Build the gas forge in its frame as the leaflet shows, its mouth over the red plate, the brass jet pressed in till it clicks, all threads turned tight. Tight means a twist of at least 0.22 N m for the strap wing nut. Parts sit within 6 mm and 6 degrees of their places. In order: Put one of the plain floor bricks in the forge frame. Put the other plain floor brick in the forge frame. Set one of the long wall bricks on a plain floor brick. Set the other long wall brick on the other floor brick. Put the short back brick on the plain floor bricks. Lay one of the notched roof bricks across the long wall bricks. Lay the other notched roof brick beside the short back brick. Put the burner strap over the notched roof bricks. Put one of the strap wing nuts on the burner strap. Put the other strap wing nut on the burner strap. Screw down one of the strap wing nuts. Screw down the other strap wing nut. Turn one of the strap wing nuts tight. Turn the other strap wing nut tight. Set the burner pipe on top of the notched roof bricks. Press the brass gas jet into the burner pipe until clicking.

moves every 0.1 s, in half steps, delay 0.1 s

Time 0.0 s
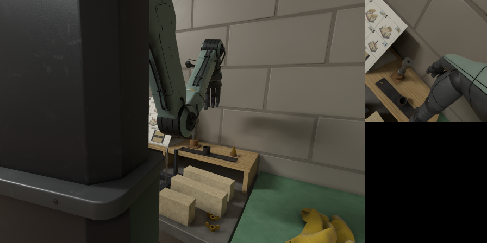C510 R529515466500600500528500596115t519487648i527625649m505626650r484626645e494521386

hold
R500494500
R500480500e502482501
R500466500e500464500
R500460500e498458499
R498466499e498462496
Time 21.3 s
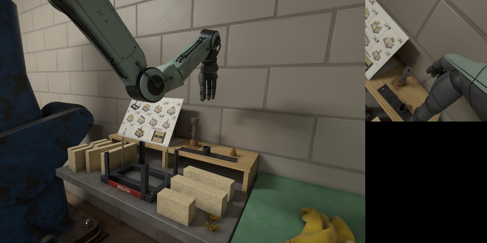C510 R524506470500600500524500597115t519487648i527625649m505626650r484626645e470496389

R545500457498510499500 B500500524
R545498457498510499500 B500500524
R545498457499510502500 B500500524
R545500457499510502500 B500500524
R544500459500510500500 B500500523
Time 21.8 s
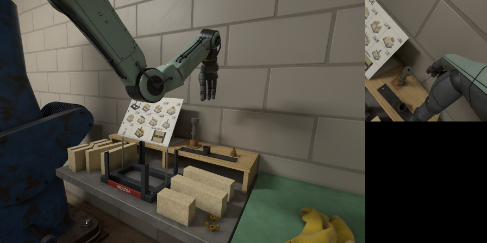C510 R525506470499600500524500597115t519487648i527625649m505626650r484626645e470496390

R544500459501510498500 B500500523
R544500459498510499500 B500500522
R541500459498510499500 B500500522
R541500462500510500500 B500500521
R540500463500508500500 B500500520
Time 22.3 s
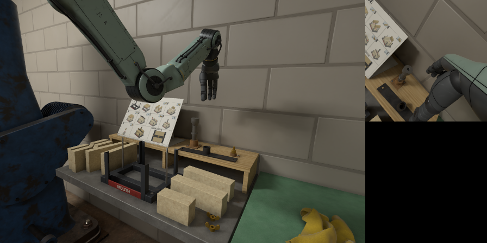C510 R525506469500600500525500597115t519487648i527625649m505626650r484626645e470496391

R540498463500508500500 B500500520
R537500463500508500500 B500500520
R536500465498508499500 B500500519
R536500465498508499500 B500500517
R535498467500508500500 B500500517
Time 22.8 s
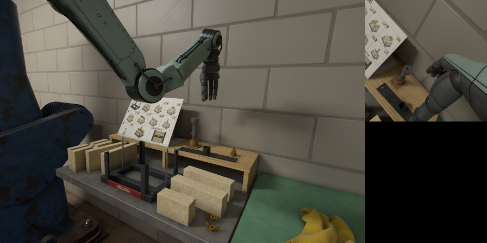C510 R526506469500600500526500597115t519487648i527625649m505626650r484626645e470496391

R533500468500508500500 B500500516
R531500471500506500500 B500500515
R529500473500506500500 B500500514
R527500473500506500500 B500500514
R525500474498506499500 B500500513
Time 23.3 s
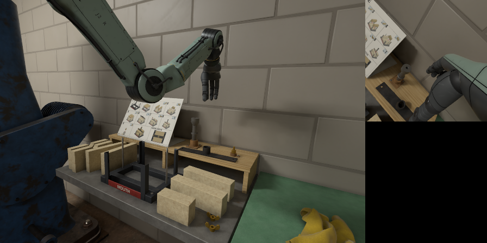C510 R527506468500600500526500596115t519487648i527625649m505626650r484626645e470496391

R524500476498506499500 B500500511
R524500479500506500500 B500500510
R521500479500504500500 B500500509
R520500480500504500500 B500500509
R517500483500504500500 B500500508
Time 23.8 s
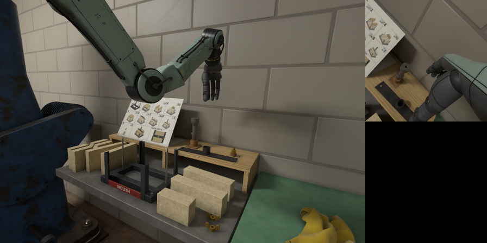C510 R528506467500600500527500596115t519487648i527625649m505626650r484626645e470496391

R515500486500504500500 B500500506
R513500488 B500500505
R513500488500502500500 B500500504
R509500489500502500500 B500500503
R507498492500502500500
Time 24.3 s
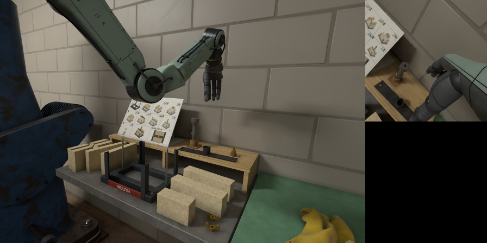C510 R529506466500600500528500596115t519487648i527625649m505626650r484626645e470496390

R505500494
R504500495
R503500497498502499500
hold
R500500500500500500500
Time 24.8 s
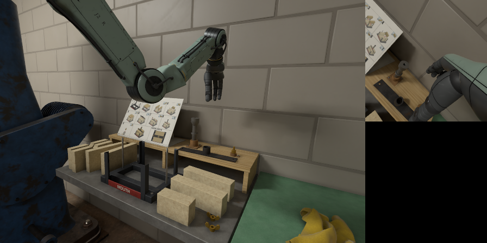C510 R531506464500600500529500596115t519487648i527625649m505626650r484626645e470496390

R500500500
hold
hold
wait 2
Ri501500500r500488501
Ri502500500m502500500r500451492
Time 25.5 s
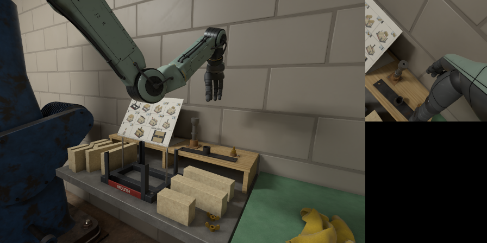C510 R531506464500600500529500596115t519487648i527625649m505626650r484626645e470496390

Ri503500500r501430465
Rm503500500r503440438
Rr502472445
Rm501500500
Rr501500491
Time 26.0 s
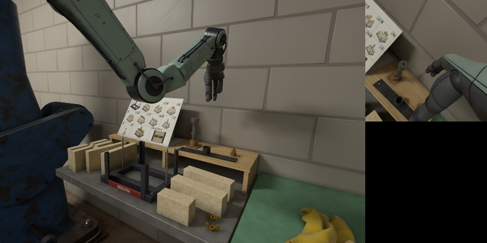C510 R531506464500600500529500596115t520487647i530625649m508626650r486548585e470496390

Ri500499500
R492504501500498500500t500504501i500494501m500496500r500500499
R478510504500492500500t500507501i500491501m500493500
R457520510502484501500t500510501i500489500m500490500
R434530514500478503500t500510500i500489500m500489500
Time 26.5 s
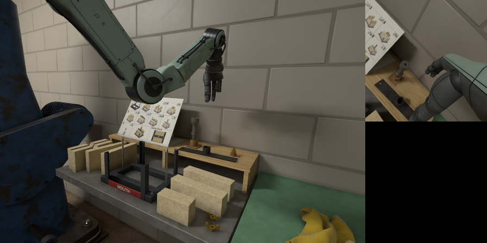C510 R529507465500600500526500596111t520491648i530619650m508622650r487548580e469497390

R418540518500472503500t500510500i501490500m500489500
R411546520502468501500t500510500i501490500m500489500
R408550520503468503500t500511500i500489500m500489500
R408552520502468504500t500511500i500489500m500489500
R411554520502468504500t500511500i500489500m500489500
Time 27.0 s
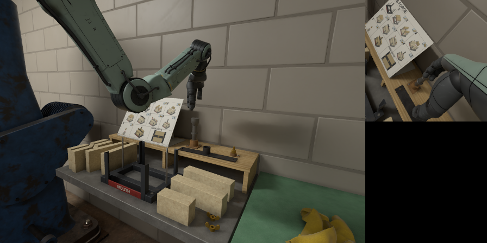C510 R504520470498600501497499600073t520509649i531600650m508603650r487548580e456505387

R411554520503470503500t500510500i500489500m500489500
R408554520503470503500t500510500i500495500m500489500
R408554520503468503500t500509500i500495500m500495500
R411554520503468503500t500507500i500496500m500495500
R409554519503468503500t500503500m500497500
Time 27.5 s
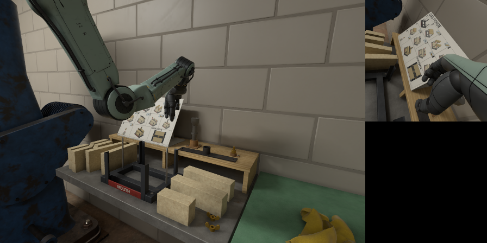C510 R479535476496600502468497595045t520524649i531588650m508588650r487548580e445510385

R411554520503468503500t500499500i500499500m500499500
R411556520503468503500t500504499i500497499m500497499r500500499
R411554520503470503500t500501500i500500499m500499500
R409554519504470501500t500503500i500499500
R409554519504468501500t500505499i500498500m500498499r500500498
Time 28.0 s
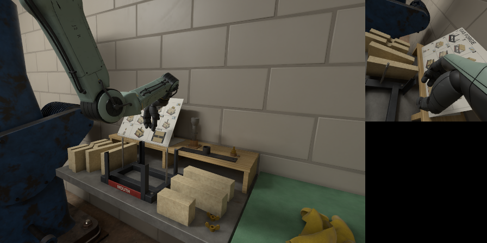C510 R454550481494600503441494581038t520527648i531584649m508585650r487548579e437512385

R411556520504468501500t499500500i500501501m500500501r500500501
R411554520505470504500t500499500m500501500r500500501
R412556519505470504500
R416554520504472501500
R422550519504474501500
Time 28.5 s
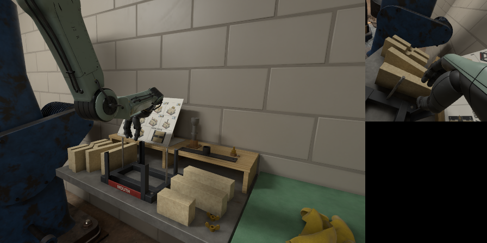C510 R429565487492600504420491559038t520528648i531585650m508585650r487548580e432511390

R437540514504478501500
R458528508504484501500
R479512506
hold
R500500500500500500500
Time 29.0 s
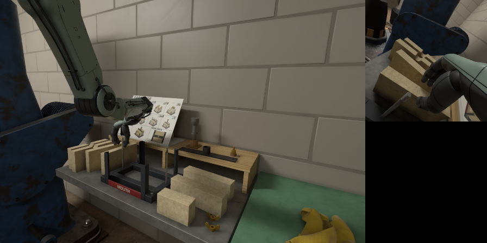C510 R416573490491599505412490547038t520528648i531585650m508586650r487548580e430509394

hold
hold
R501506498
R501514498
R500524497
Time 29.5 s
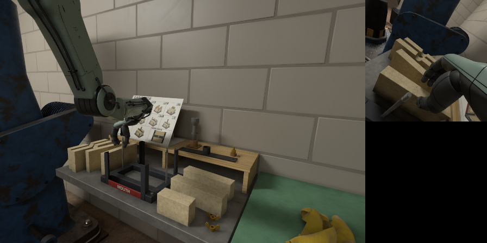C510 R416574489491599505412490547038t520528648i531585650m508586650r487548580e430509394

R501530498
R501532498
R500526500
R500514500
R500504500
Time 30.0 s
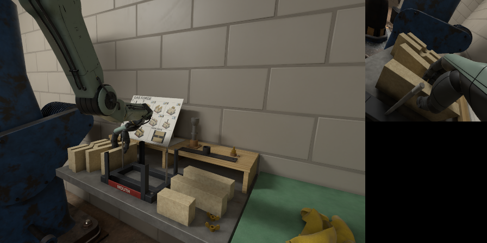C510 R416582489491599505412490547038t520528648i531585650m508586650r487548580e430508396

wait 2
Rt500501500i500497499m500498500
Rt500504500i500494499m500495500
Ri500494500
Rt500504500m500495500
Rt500503500i500502500m500495500
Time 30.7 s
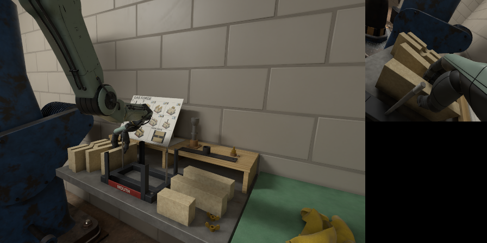C510 R416582489491599505412490547030t520531649i531580650m508581650r487548580e430508396

Rt499500500i500499500m500499500
Rt501511497i499493498m500495498r500500498
Rt502522494i498487497m499490496r500500496
R500498500t503528491i498485496m499487495
R500486500t502526492r500500496
R498472499t503527491i498485496m500486495r500500497
